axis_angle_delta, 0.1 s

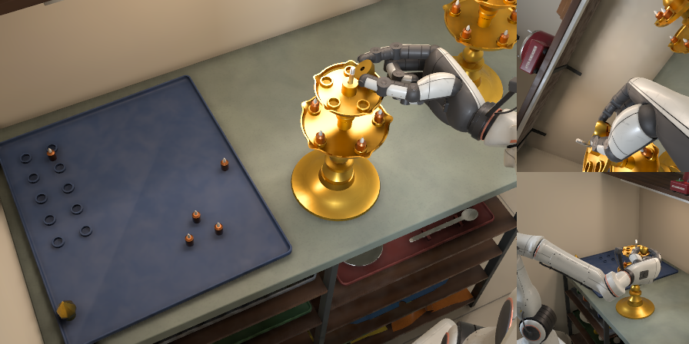R 505 -133 302, 66 75 3, 75 -66 -11, 17, tips 21 39 176, 22 92 178, 10 62 95, -14 58 85, -30 58 76. Base. Camera -40 506 1182, 46 -34 -82, -60 -80 -1

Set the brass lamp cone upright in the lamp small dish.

position: 0.1 0.1 0.0; rotation: 0.02 0.22 -0.98 0.1; gripper: 0.2; thumb: 0.2 2.1 -0.6; index: 0.3 -1.9 -0.6; middle: 0.0 0.0 -0.4; ring: 0.0 0.1 -0.4; little: 0.0 0.1 -0.3
base: 0.0 0.0 0.0
